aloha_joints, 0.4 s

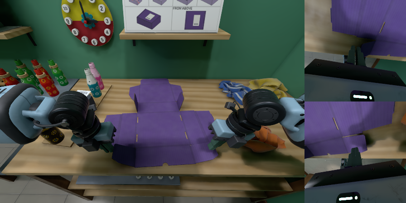R joints 113 62 -86 126 91 -77 62, 419 -218 841, -1 24 -97, 3 -97 -24, 0. L joints 123 49 -99 127 -91 73 -101, 411 156 838, 0 -19 -98, 3 -98 19, 4. Torso joints 344. Base. Head 0 43. Camera 219 -1 1249, 73 0 -68, 0 -100 0
[2.152, 0.864, -1.720, 2.211, -1.587, 1.276, -1.767, 0.04, 1.974, 1.075, -1.508, 2.192, 1.593, -1.341, 1.074, 0.00, 0.344, 0.000, 0.000, 0.000, 0.001, 0.752]

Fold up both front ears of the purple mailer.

[2.156, 0.874, -1.716, 2.213, -1.581, 1.279, -1.773, 0.14, 1.982, 1.074, -1.517, 2.191, 1.572, -1.378, 1.083, 0.00, 0.344, 0.000, 0.000, 0.000, -0.002, 0.751]
